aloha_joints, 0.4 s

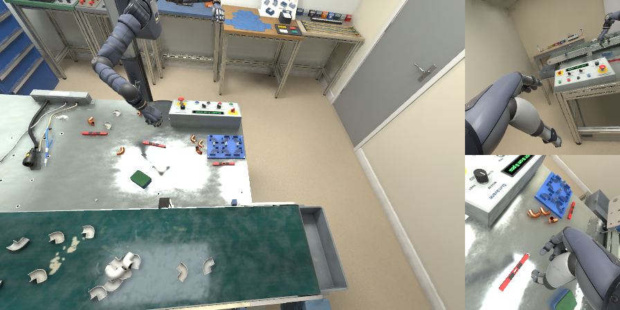R joints -48 48 71 83 79 -83 -46, 176 -708 184, -22 -1 -98, 98 -2 -22, 19, tips 15 23 124, 15 70 126, 6 44 74, -10 40 66, -22 39 60. L joints 41 57 -31 92 127 -71 -48, 502 220 328, -11 -57 -81, -37 78 -50, 96, tips 15 12 123, 21 -106 124, 4 -106 125, -13 -107 122, -28 -104 102. Torso joints 760. Base. Camera 465 -1445 1011, 13 55 -83, 99 -5 13
[0.710, 0.995, -0.543, 1.607, 2.224, -1.237, -0.837, 1.00, 0.015, 0.012, 0.123, 0.021, -0.106, 0.124, 0.004, -0.106, 0.125, -0.013, -0.107, 0.122, -0.028, -0.104, 0.102, -0.842, 0.840, 1.248, 1.444, 1.370, -1.443, -0.799, 0.20, 0.015, 0.023, 0.124, 0.015, 0.070, 0.126, 0.006, 0.044, 0.074, -0.010, 0.040, 0.066, -0.022, 0.039, 0.060, 0.760, 0.000, 0.000, 0.000]

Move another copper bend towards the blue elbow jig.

[0.711, 0.995, -0.543, 1.605, 2.224, -1.238, -0.838, 1.00, 0.015, 0.012, 0.123, 0.021, -0.106, 0.124, 0.004, -0.106, 0.125, -0.013, -0.107, 0.122, -0.028, -0.104, 0.102, -0.827, 0.477, 1.419, 1.616, 1.383, -1.546, -0.779, 0.19, 0.015, 0.023, 0.124, 0.015, 0.070, 0.126, 0.007, 0.043, 0.074, -0.010, 0.040, 0.065, -0.022, 0.039, 0.060, 0.760, 0.000, 0.000, 0.000]
